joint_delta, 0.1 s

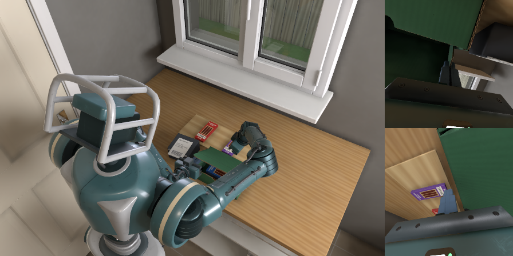R joints 86 17 -120 58 120 -47 -56, 585 -82 879, 7 32 -94, -99 9 -5, 0. L joints 58 13 -117 101 -20 -100 120, 453 22 900, 97 5 -25, -6 100 -6, 2. Torso joints 472. Base. Camera -254 -514 2021, 54 43 -72, 59 -81 -5

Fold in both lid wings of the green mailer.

R449430515379505442423500 L499499499497498500502498 T501 B500500500
